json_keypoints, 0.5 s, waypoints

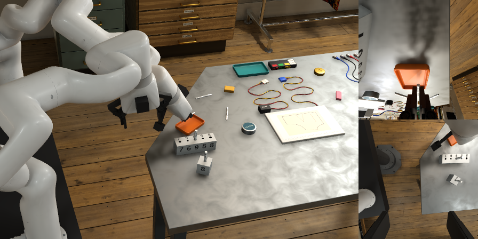R 371 -267 258, 11 9 -99, 99 -13 10, 89. L 584 -62 60, 47 24 -85, -46 89 -1, 4. Camera 37 -1312 1182, 30 70 -64, 93 -35 5
{"right": {"points": [357.4, -277.8, 377.1, 317.0, -260.1, 252.9, 424.5, -274.5, 263.6]}, "left": {"points": [527.0, -91.0, 161.9, 578.4, -51.5, 60.1, 589.4, -72.6, 60.3]}}

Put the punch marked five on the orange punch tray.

{"right": {"points": [357.4, -277.7, 377.1, 317.0, -260.0, 252.9, 424.5, -274.4, 263.7]}, "left": {"points": [527.2, -92.3, 153.1, 578.4, -54.3, 51.0, 587.7, -72.0, 51.0]}}
